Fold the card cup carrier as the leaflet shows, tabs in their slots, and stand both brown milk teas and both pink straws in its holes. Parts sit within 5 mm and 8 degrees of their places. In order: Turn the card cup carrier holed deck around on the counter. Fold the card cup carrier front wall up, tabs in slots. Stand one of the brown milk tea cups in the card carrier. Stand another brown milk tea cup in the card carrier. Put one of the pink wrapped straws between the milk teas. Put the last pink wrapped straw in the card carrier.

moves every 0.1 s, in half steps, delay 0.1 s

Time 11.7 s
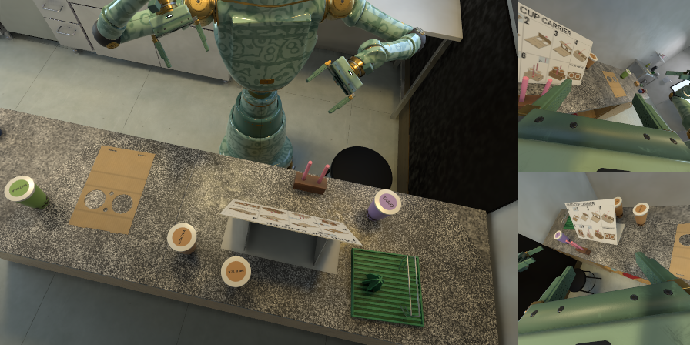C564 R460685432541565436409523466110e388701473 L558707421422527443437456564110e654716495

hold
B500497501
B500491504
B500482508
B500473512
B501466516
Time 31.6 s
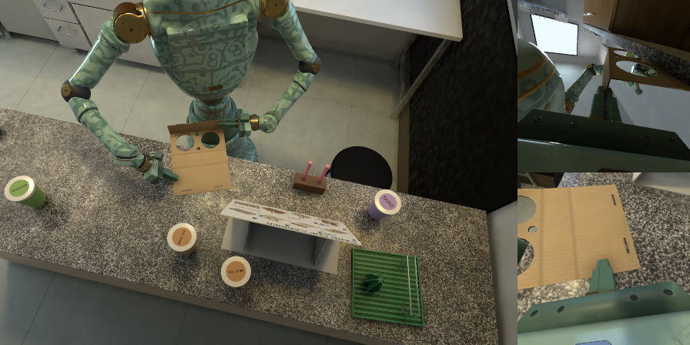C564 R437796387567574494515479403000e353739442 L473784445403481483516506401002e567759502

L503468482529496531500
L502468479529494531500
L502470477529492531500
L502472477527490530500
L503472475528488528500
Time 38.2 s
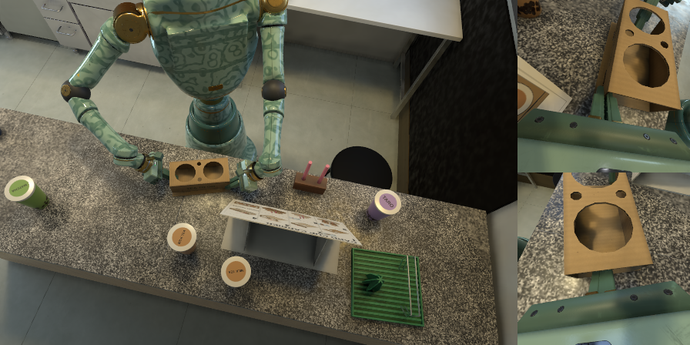C564 R437796386567574494515478403000e353739442 L484793379428568491485498599002e528746455

L499504497
L499496497
L499488497
L500486496
L500488496
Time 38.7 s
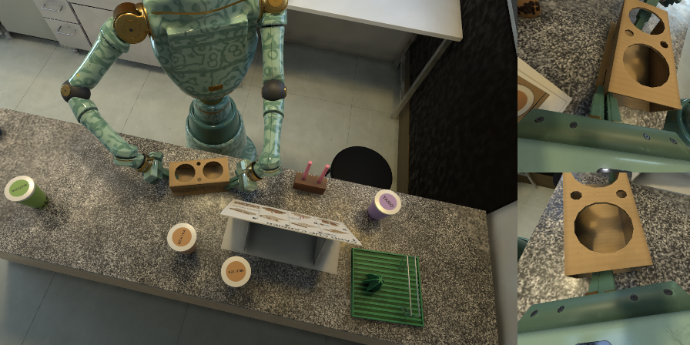C564 R437795386567574494515479403000e353739442 L484792379429570491485498599002e528746455

hold
hold
hold
L501502496
L501506498499498504512
R500516504 L501506498
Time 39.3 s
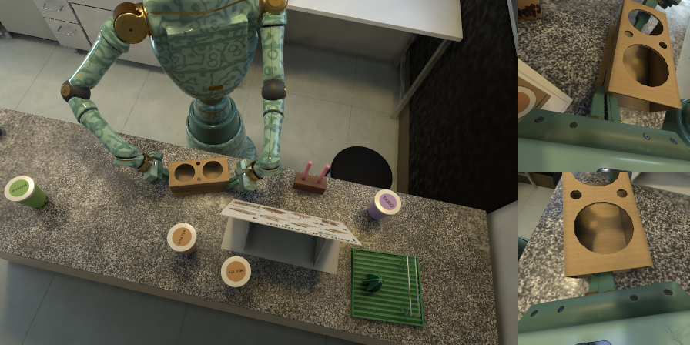C564 R437795386567574494515479403000e353739442 L484792379428569491485498599002e528746455

R500512504
R500502504 L503502499
R498492506 L506496500
R485478505 L520482504
R469464503 L534468507501502498500
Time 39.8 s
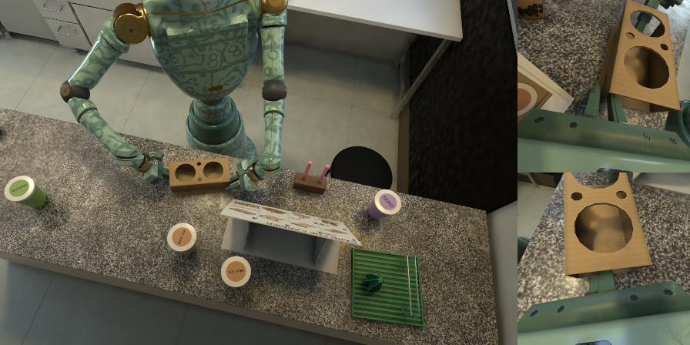C564 R436794387566575495515480403000e351737442 L485792378428568490484498599014e530747456

R452456503497498501500 L541458510497508492500
R442452501492494503500 L546458509489516485500
R454458493480482512500 L544466513481526477500
R471466482470470521500 L544472515477534470500
R488472471465464523500 L545478517476538467500
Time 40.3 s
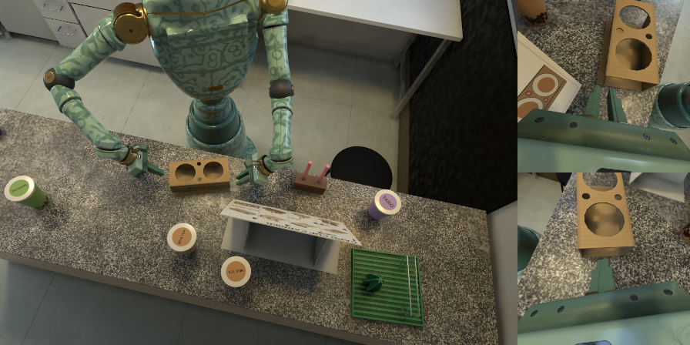C564 R424783386562578492526470408000e344726443 L497781381437577492499510599014e537746457

R497474463465464523540 L544478519476538467516
R507476455465464523540 L545480522476538467500
R516478448465464525540 L548480525474538466500
R526480446465464525540 L549480528477538465500
R533478442465466525540 L549480530477538465500
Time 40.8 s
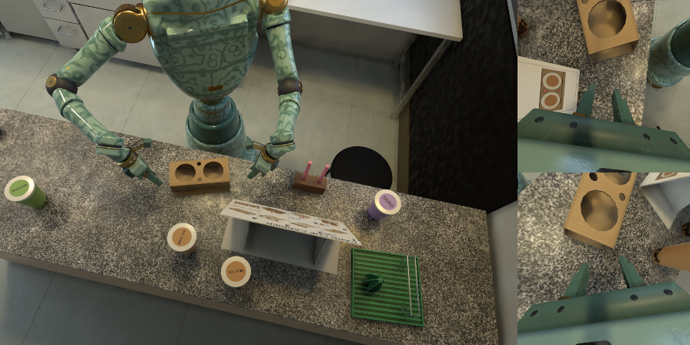C564 R425776374547587484563454437069e351729434 L510776387461592489539527588030e546747461

R537476437465466525529 L549480530476538467500
R541472434466466527500 L550480530476538467500e534510528
R545468429468464528500 L550480530477538465500e533512532
R546468426469464529500 L551480529477536465500
R548468420469466531500 L550480530476536467500
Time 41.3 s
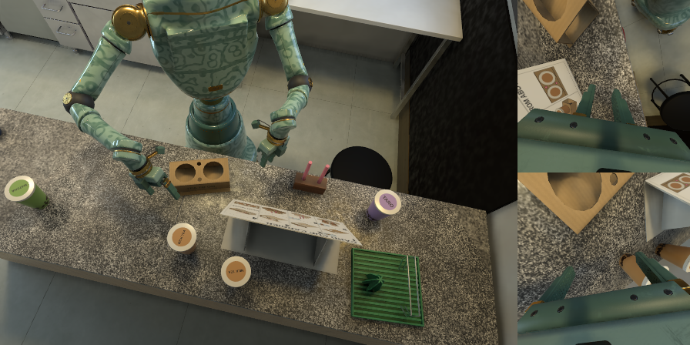C564 R436769355533589470589460479110e369731420 L524770395486596476575526561030e557749469

R547468418471466531500 L549478530476538467500
R546472415471466531500 L549476528477538465500
R544476414471466531500 L546476526479536466500
R540480421473470530500 L537478521481530471500e524508542
R533484433475474527500 L528482515485524479500
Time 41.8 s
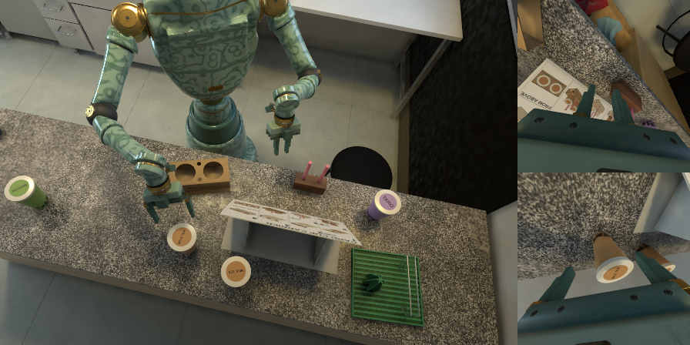C564 R449762332519587454598488518110e392726408 L537764402504590456596508526030e566751481

R517492462483484515500 L515490510492514488500
R505498487494496504500
R499500497
L498500499500500500500
hold
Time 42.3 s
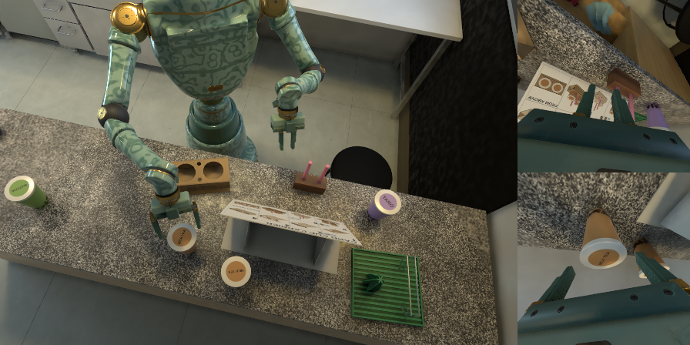C564 R452760324515584448596500528110e397724407 L540762404507587451598502517030e568751484

hold
R502520494 L499500502
R506540485
R510546480
R508542480
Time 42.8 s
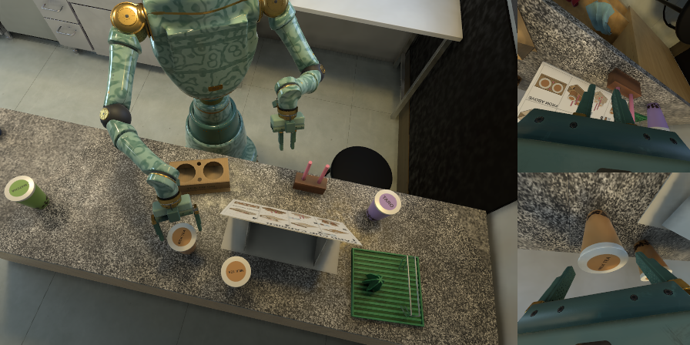C564 R453766322515584448596500528110e401726407 L540762404507587451598502517030e568751484

R505532483
R503522486
R500510494
hold
hold
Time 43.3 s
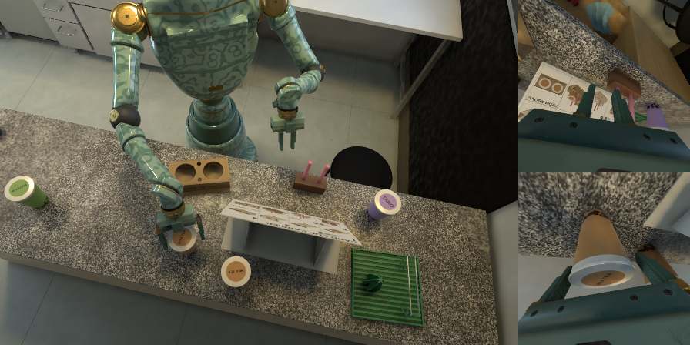C564 R454773318515584448596500528110e405726407 L540762404507587451598502517030e568751484

R500498500500500500472
hold
hold
hold
R499496502
R500482500
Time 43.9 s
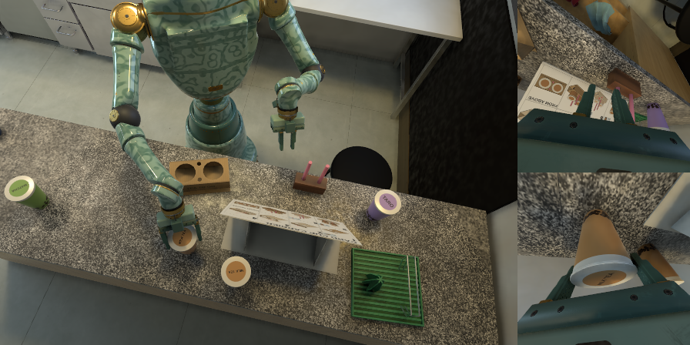C564 R454773318515584448596500528093e405726407 L540762404507587451598502517030e568751484

R500462500
R501448503
R500448504
R499464502
hold
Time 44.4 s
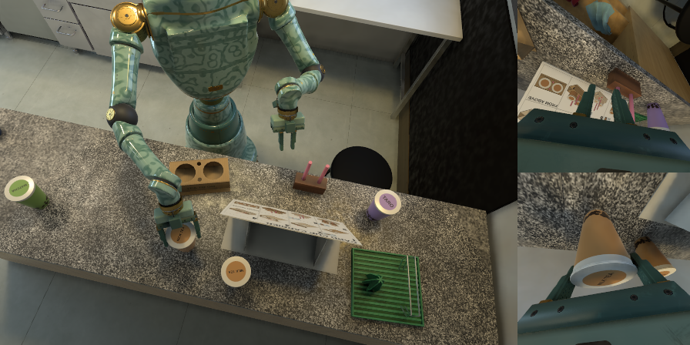C564 R454763318515584448596500528093e404722406 L540762404507587451598502517030e568751484

hold
R501496503
R503492508
R511484532498496499500
R520474559498492499500
R524466580500490500500
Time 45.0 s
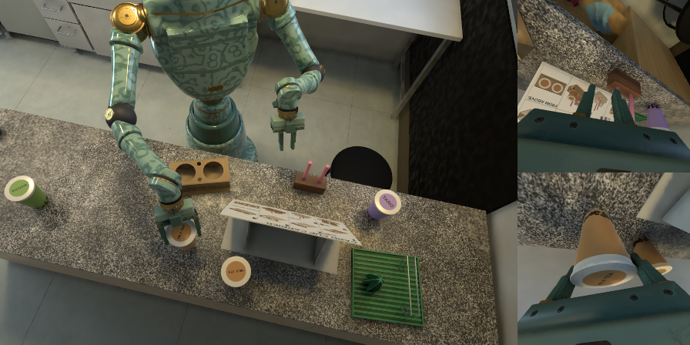C564 R456761323516584448595500530093e400725407 L540762404507587451598502517030e568751484

R526464592500486500500
R524466597500482500500
R522470599502478501500
R522470599502474501500e463498507
R523470599500474500500e468494505
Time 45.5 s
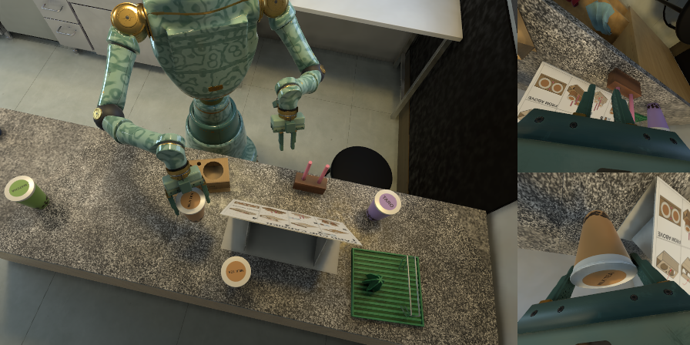C564 R463753348525584451589500545093e388728410 L540762404507587451598502517030e568751484

R527470601500474500500
R530474600502474501500
R534484599501476503500
R535498597499478502500
R529516584500480500500
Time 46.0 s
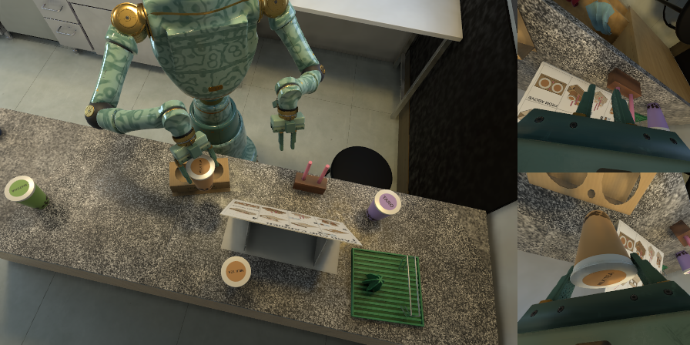C564 R471747375535584458576501564093e386728411 L540762404507587451598502517030e568751484

R521528566501482498500
R513522539500488500500
R505506515
R500498504
hold
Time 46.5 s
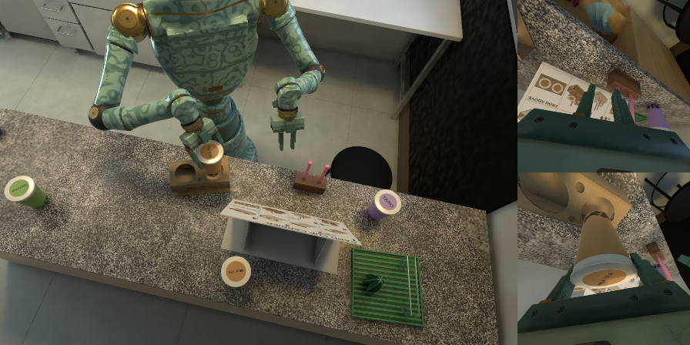C564 R475752387539584462569501572093e386731412 L540762404507587451598502517030e568751484

hold
hold
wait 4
R499506508
R499518513
R500532511
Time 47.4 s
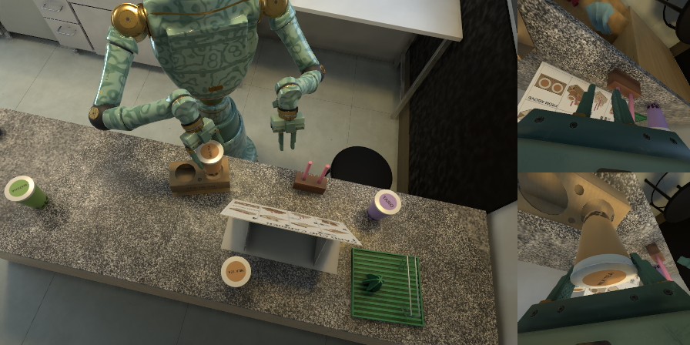C564 R475755388539584462569501572093e385733413 L540762404507587451598502517030e568751484

R500542506502500501500
R499548502
R500548500502500501500
R499542502
R499534502502500501500
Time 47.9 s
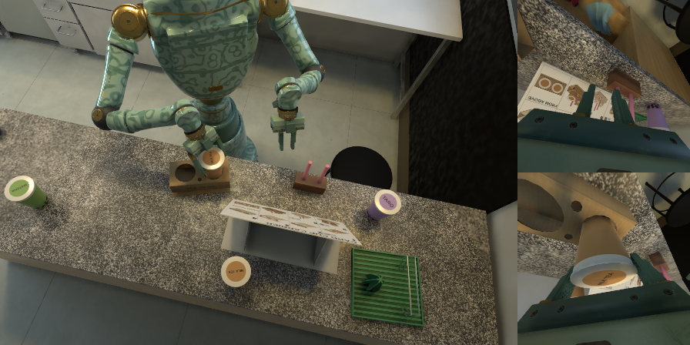C564 R475768388539584463569500572093e384739418 L540762404507587451598502517030e568751484

R499524502
R500516500502500501510
R500506500502500501509
hold
hold
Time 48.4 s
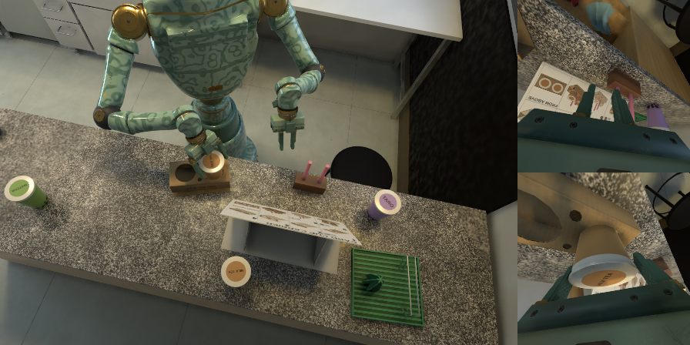C564 R475772388538585464569499572102e385741419 L540762404507587451598502517030e568751484

hold
hold
R496480505
R492458510
R486436514501498496500
R478426513502494494509
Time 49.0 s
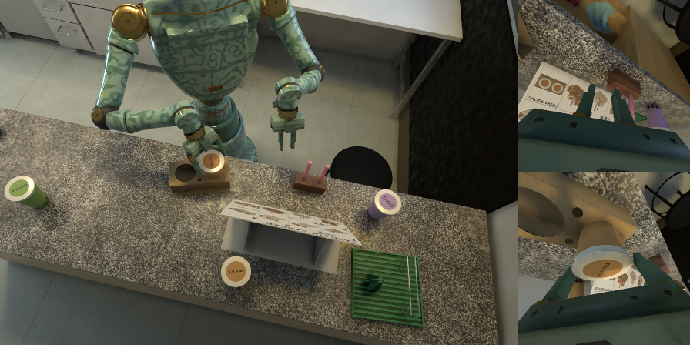C564 R473764390539585464569498572102e383737417 L540762404507587451598502517030e568751484

R460430499501490498500
R441442486499486502500
R439456480497486503500
R449470482497488503500e456480513
R472484489
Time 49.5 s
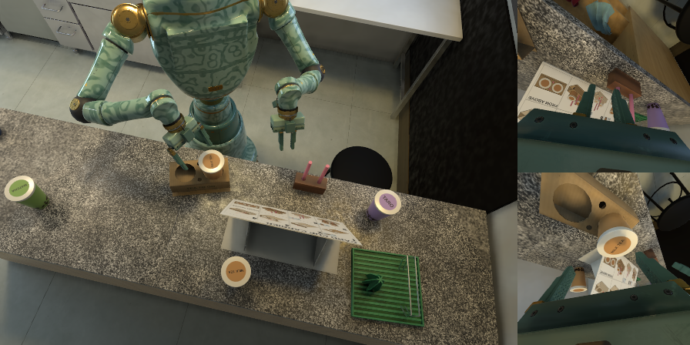C564 R460750387543584468560500580110e370727418 L540762404507587451598502517030e568752484

R491496496
hold
hold
hold
B502502502
B506507506
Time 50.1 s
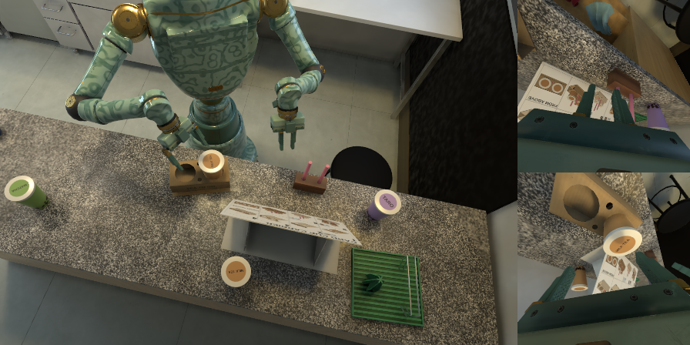C564 R459749386543585468560500580110e369727417 L540762404507587451598502517030e568752484

B511512510
B515516514
B518520518
B521524520
B524527522
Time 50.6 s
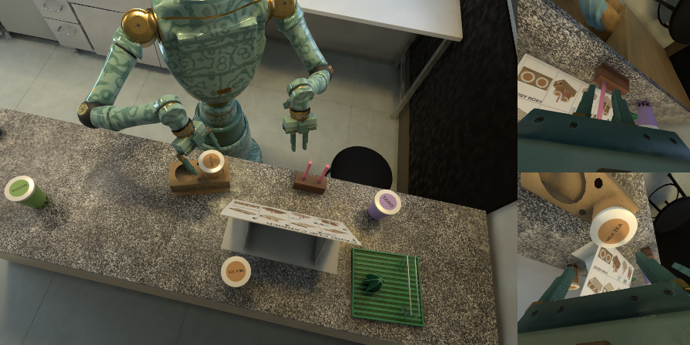C564 R476749382544585470556500583110e387727407 L555762403510587451597502522030e582752485

B526529524
B527530526
B526530525
B525529524
B524527523
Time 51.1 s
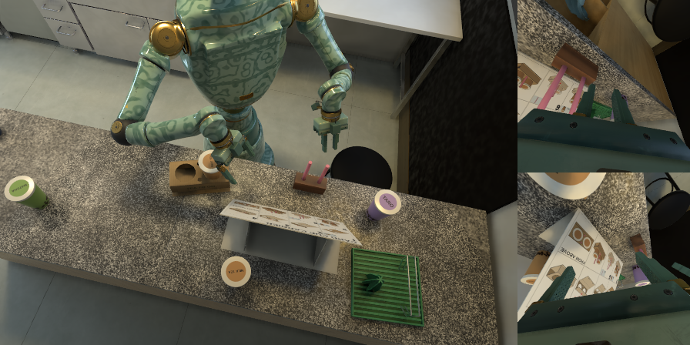C564 R508749375547585475548500588110e417727392 L585762404514587452595502531030e603752488

B522524521
B519521518
B515517514
B511513511
B507508507
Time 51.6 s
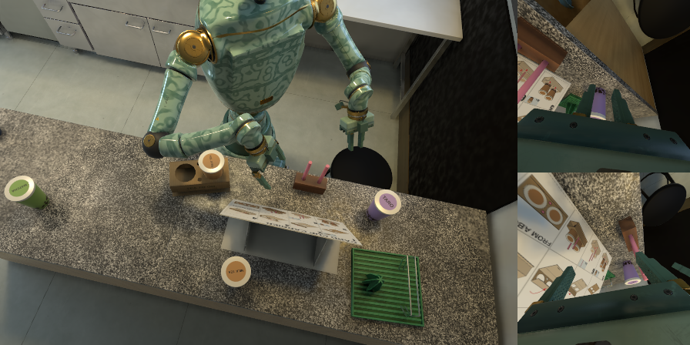C564 R531749372548585478541500591110e437727384 L606762407517587453593502538030e617751492

hold
hold
hold
hold
hold
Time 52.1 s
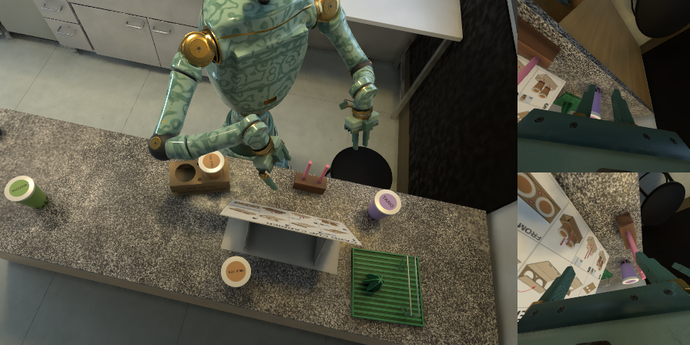C564 R533749372549585478541500591110e439727383 L608762408518587454592502539030e618752492

hold
hold
R489474479 L474484490503510499500
R478446457500498500500 L449470478504522500500
R467430442503498499500 L434462466506528500500
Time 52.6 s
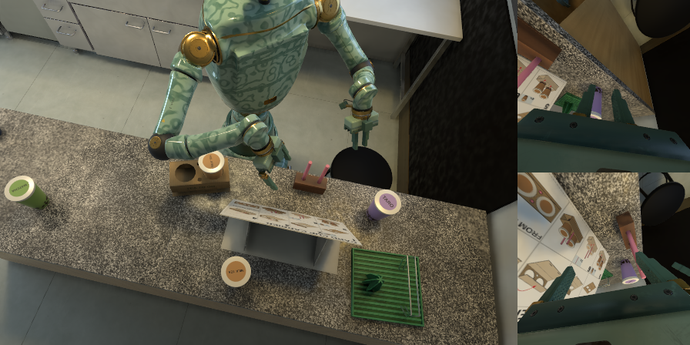C564 R532745369549585478541500591110e437723382 L605760406516587454594501533030e618750487

R463426436503498499500 L429462457507530503500
R462424433501500498500 L426460454507532503500e480470426
R458428432501502498500 L425460456506532502500e475468426
R451440427501506496500 L425462456508530501500e473462427
R444450422501508496500 L428466454511530500500e466460427
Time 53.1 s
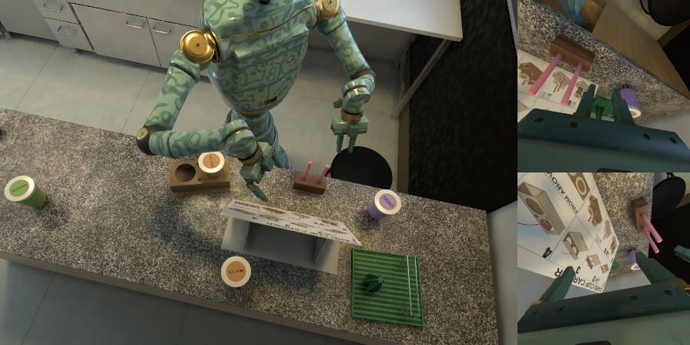C564 R521726351550584480540498591110e432712381 L585749394501590457600501505030e612740466

R442462417501510496500 L442482450509528499500
R444474414501510496500 L458496447507522498500
R445484410501510498500 L479500466504514500500
R447494406500510500500 L492500486
R454504405501508503500 L501500498498500499500
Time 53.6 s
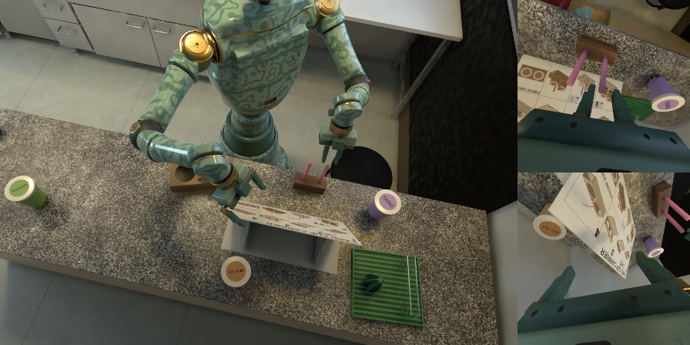C564 R505718326551583478548494588110e431708380 L573746382494594465599500485030e604735455

R458516404500506504500
R465538409500504506500
R472558418498502506500
R481580439496502505500
R489596457494500504500
